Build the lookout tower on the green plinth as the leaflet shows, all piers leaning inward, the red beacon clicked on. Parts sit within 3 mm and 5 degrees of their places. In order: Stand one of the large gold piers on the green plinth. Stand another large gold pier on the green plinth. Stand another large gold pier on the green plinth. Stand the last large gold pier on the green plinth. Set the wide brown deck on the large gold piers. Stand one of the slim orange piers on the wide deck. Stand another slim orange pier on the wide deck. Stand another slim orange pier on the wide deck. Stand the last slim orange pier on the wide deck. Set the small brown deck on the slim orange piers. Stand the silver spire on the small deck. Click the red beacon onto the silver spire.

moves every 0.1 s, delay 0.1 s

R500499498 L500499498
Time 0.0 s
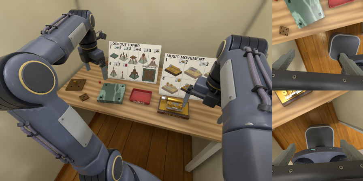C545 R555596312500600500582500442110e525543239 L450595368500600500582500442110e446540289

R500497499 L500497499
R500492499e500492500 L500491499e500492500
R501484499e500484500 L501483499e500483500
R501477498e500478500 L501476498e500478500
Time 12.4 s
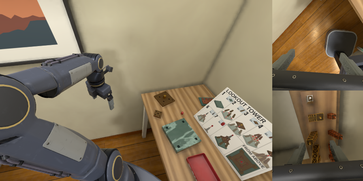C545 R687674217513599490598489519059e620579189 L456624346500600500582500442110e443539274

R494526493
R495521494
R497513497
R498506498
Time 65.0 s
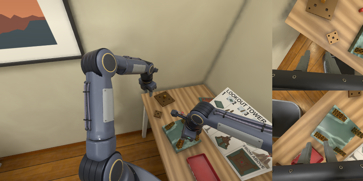C545 R557657316498600510547492588028e606569256 L523660395516598508565496424036e470564338

R496501470497519501500 L544523532505507495500
R495501470498519501500 L543523532505507496500
R495501470498519501500 L543524532505508496500
R495502470497519501500 L543525532505507496500
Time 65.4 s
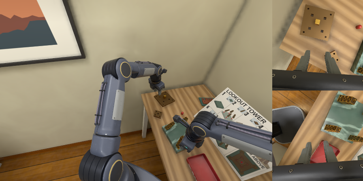C545 R555657304499600507569496572028e604562250 L541670409523597512556497417036e482580348

R495503470497519501500 L542526531505507496500
R494503470498519501500 L536526527505506496500
R495503470498519500500 L530526522505506496500
R495504470498519500500e495492490 L517521513
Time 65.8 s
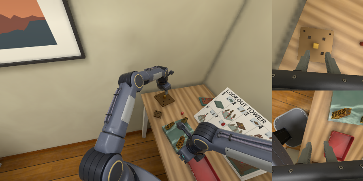C545 R553659292499600504586498550028e601557245 L557681420529595515549499413036e494600353

R495504471498519500500 L506516506503502499500
R494504472498518500500 L500506502
R495503474498516500500
R496503481498512500500 L499499499
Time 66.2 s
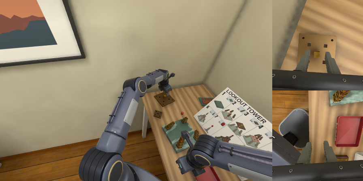C545 R551660281500600501596499527028e598553241 L559685422530594516547500412036e496605353

R498502487499508500500
R499501493499504500500
hold
hold
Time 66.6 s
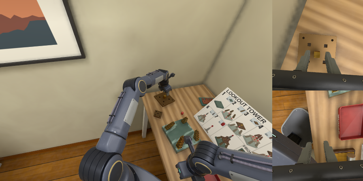C545 R550661278500600500598500519028e597552240 L559685422530594516547500412036e496604353

hold
hold
R499500499
L499499499
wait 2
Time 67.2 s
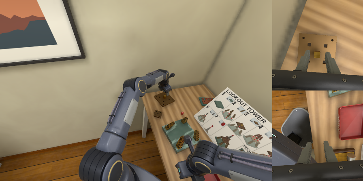C545 R550661278500600500598500519028e597552240 L558686422530594516547500412036e495604353

hold
R499499499 L499508499
L499518499
L499525499
R500500499 L499524499500499500500
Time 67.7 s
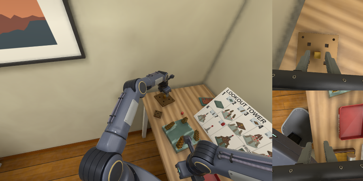C545 R550661278500600500598500519028e597552240 L558692422530594516547500412036e496609354

L499518499
L500512498
L500505499
hold
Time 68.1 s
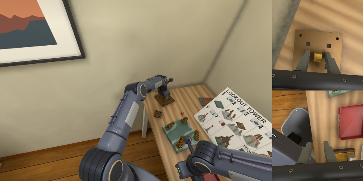C545 R550661278500600500598500519028e597552240 L558698422530594516548500412036e497613354

hold
L499499498500500500464
hold
hold
hold
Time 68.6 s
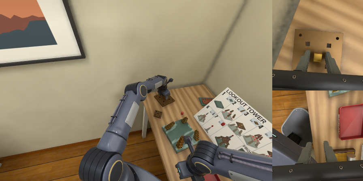C545 R550661278500600500598500519028e597552240 L558698422530594516548500412034e497613354

hold
hold
L500497499
L500487496
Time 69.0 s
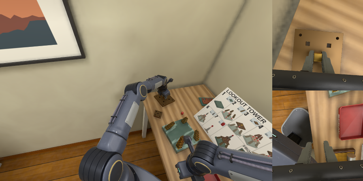C545 R550661278500600500598500519028e597552240 L558698422530594516548500412018e497613354

L502474491
L504464478
L506462464
L507463455
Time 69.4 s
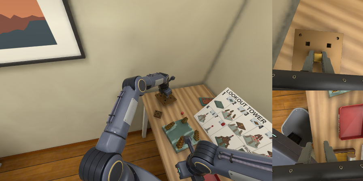C545 R550661278500600500598500519028e597552240 L560686414530594517548501412018e494597352

L508464451499501500500e492451484
L509466449499502500500e493457482
L509468450500503500500
L509469449500503500500
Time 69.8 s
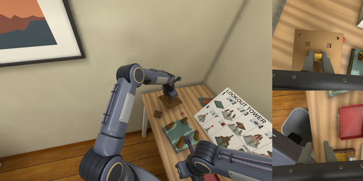C545 R550661278500600500598500519028e597552240 L563673394530594516546500411018e491577344

L509468448500503500500
L509471449499503500500
L509474448499503500500
L509477445499503500500
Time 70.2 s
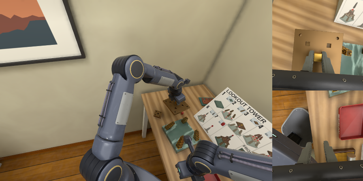C545 R550661278500600500598500519028e597552240 L567661373531594514542500409018e490563334

L508481445500503500500
L509488443500503500500
L508497444500503500500
L507510453500503500500
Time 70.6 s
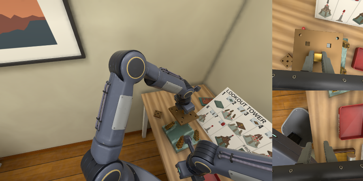C545 R550661278500600500598500519028e597552241 L571656350532594513539500408018e492554323

L504519465
L502520481
L500514493500501500500
L499507499
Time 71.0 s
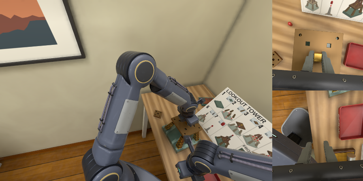C545 R550661278500600500598500519028e597552241 L572663341532594513537500407018e497555321

hold
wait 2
L500500499
L499503499500499500500
L499505499
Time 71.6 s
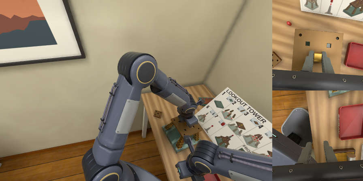C545 R550661278500600500598500519028e597552241 L572665341532594513537500407018e499555321

L499505499
L500504499
L499505499
L499505500
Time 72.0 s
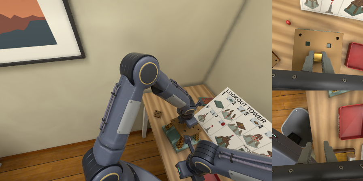C545 R550661278500600500598500519028e597552241 L572667341532594513537500407018e500556321

L499505500
L499504500500500500500
hold
L499500499
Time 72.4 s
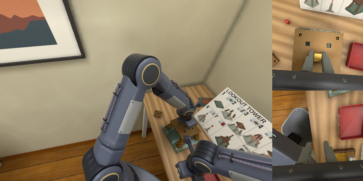C545 R550661278500600500598500519028e597552241 L572669341532594513537500407018e501557322

hold
hold
L499501499500500500512
hold
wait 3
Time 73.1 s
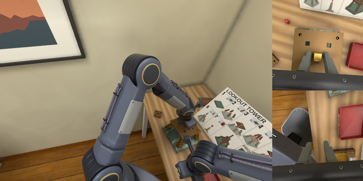C545 R550661278500600500598500519028e597552241 L572670341532594513537500407030e501557322

hold
R504498498500500500497 L499494499
R515495495 L499484499
R528491490 L495473500500500501500
R541487486 L485466502499500504500
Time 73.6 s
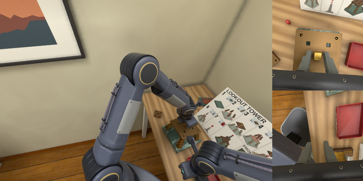C545 R556659276500600500598500519028e598551233 L571664341531594513537500407030e498555320

R549484483 L471465505497500506500
R553482480 L458475511497500507500
R553482478501500499500 L450488516497500507500
R552483477501500498500 L449498521497500507500
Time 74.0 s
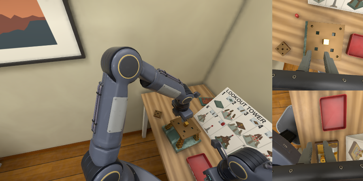C545 R577653269500600501598500519025e590545209 L556654346523597509537500407030e483550320

R551484477 L450503523497500507500
R551484476500500497500 L451506525497500508500
R552483474 L451508525497500508500
R551483473501499497500 L450509526497500508500
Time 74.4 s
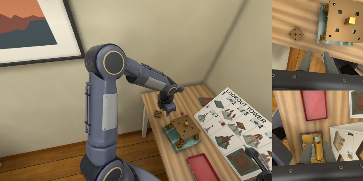C545 R599646259503600501598497519025e575540200 L536656356512599505537500407030e474550323

R551483474 L452509525497500507500
R550483474500500497500 L455508524498500507500
R551483474500500497500 L460507521498500506500
R551482474 L469505516498499505500
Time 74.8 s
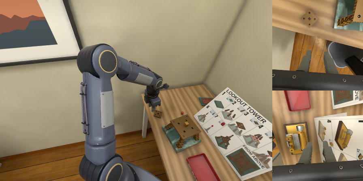C545 R620639249506600503598494519025e570539200 L518660366503600501537500407030e469552325

R552482475501500498500 L480503510
R552482476501500498500 L491501504500500502500
R551483475500500497500
R552483475500500497500
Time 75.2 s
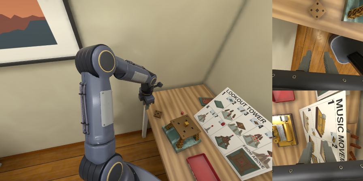C545 R642632239508600504598491519025e576540200 L512661369500600500537500407030e468553326

R551486476501500497500
R551490475
R552496472501500498500e533515494
R550504471501500497500
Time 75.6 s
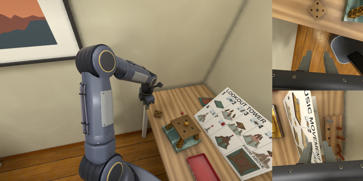C545 R663628229510599505597489520025e587545200 L513661368500600500537500407030e468553326

R547512468
R543521468500500497500
R539528468
R535533469501500497500
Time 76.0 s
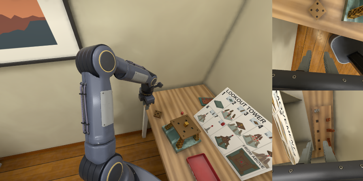C545 R682636216513599506597486519025e601554196 L512661368500600500537500407030e468553327

R531537469501500497500
R529540470501500497500
R527542472501500497500
R525545472
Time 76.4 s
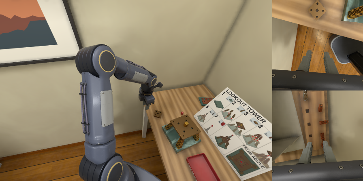C545 R694652203516598507597483519025e612566192 L512661368500600500537500407030e468553327

R522544476501500498500
R518542481500500497500
R513537488 L498500500
R507526495500500498500
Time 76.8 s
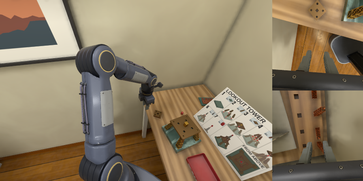C545 R703670195518598508596480519025e620580189 L512661369500600500537500407030e468553327

R503515500
R500505501
hold
hold
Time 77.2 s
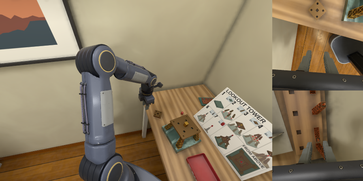C545 R704674195519598508596480519025e622582189 L512661369500600500537500407030e468553327

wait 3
R498498501 L498500500
L498500501
hold
hold
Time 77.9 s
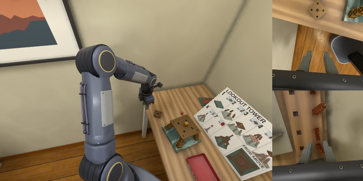C545 R703674195519598508596479519025e622582189 L512661369500600500537500407030e468553327

hold
R500509502
R502520504
R503527505
R503526505
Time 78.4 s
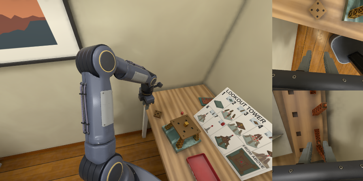C545 R704680196519598508596480519025e624587189 L512661369500600500537500407030e468553327

R502520503500500500500
R501512502
R500506500
hold
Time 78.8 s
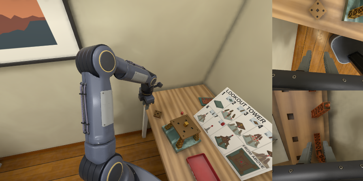C545 R705687198519598508596480519025e626591190 L512661369500600500537500407030e468553327

hold
R499498500500500500474
hold
hold
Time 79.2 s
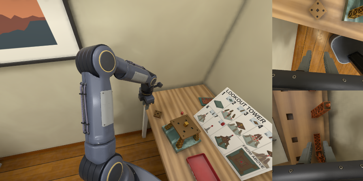C545 R706687198519598508596480519025e626591190 L512661369500600500537500407030e468553327

hold
hold
hold
R499497500
R499489500
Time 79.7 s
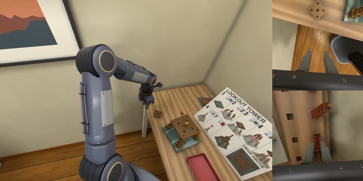C545 R705687198518598508596480519014e626591190 L512661369500600500537500407030e468553327

R498479501
R495468507
R490463515500501500500
R485461525500503500500e486467508
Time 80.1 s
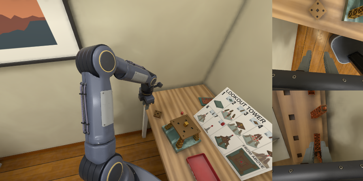C545 R704678200519598508596480519014e623583191 L512661369500600500537500407030e468553327

R479461534500506501500e484465512
R475463540500511502500
R474467542501514502500
R474469544501516502500
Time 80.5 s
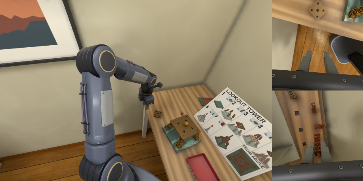C545 R696664214518598506598481508014e616568198 L512661369500600500537500407030e468553327

R474470543500517502500
R473472544500517502500
R473472545500517502500
R473474545501517502500
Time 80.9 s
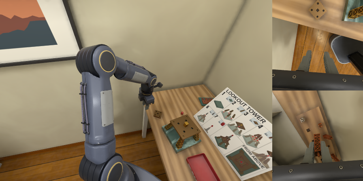C545 R686652232517598502597483484014e609559206 L512661369500600500537500407030e468553327

R473475546501517502500
R472476547500517502500
R473477547500517501500
R473478547500517501500
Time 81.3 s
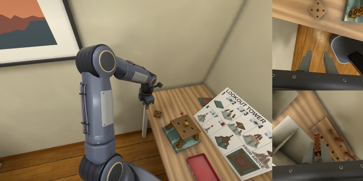C545 R675642251515599498591486461014e604554214 L512661369500600500537500407030e468553327

R472479548500517501500
R471481546500517500500
R469483545500517500500
R463488544500517500500
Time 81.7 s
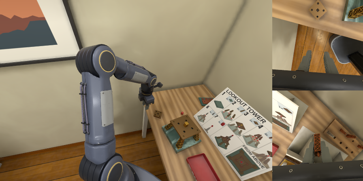C545 R663634271514599495579486440014e602552222 L512661369500600500537500407030e468553326

R458495541500517500500
R455501537500517500500e496500519
R453505536500517500500e497501520
R452508534499517500500
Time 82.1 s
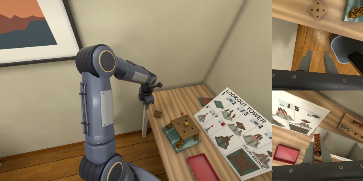C545 R647632287512599491562485423014e600551230 L512661369500600500537500407030e468553326

R452508534499517500500
R452508534500516500500
R453509533500515499500
R453510533500511499500
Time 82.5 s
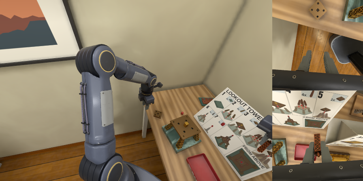C545 R627636301510599487543484411014e596552240 L512661369500600500537500407030e468553326

R452511534500506500500
R454510533
R453511534
R453512533
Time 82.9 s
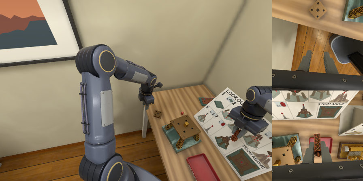C545 R608641316510599486536483408014e592555253 L512661369500600500537500407030e468553326

R453514533e488514533
R454515533
R455516532
R461518527
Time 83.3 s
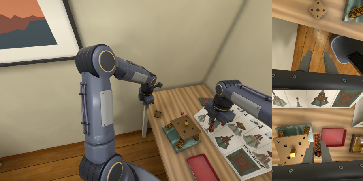C545 R589647330510598486536483408014e585560266 L512661369500600500537500407030e468553326

R467520522
R481518513
R493514504
R500508499
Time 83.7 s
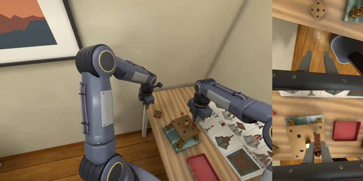C545 R578654338510599486536483408014e581565274 L512661368500600500537500407030e468553326

hold
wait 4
R501499498
R502499498
hold
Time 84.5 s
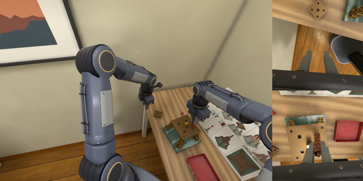C545 R578656337510599486536484408014e581566274 L512661368500600500537500407030e468553326

hold
hold
hold
R500502499
R499504499
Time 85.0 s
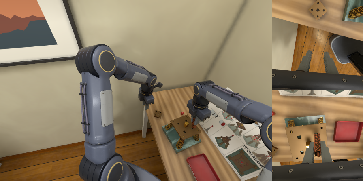C545 R578656337510599486536484408014e581566274 L512661368500600500537500407030e468553326

R500506498
R500505498
R500505498
R499505499
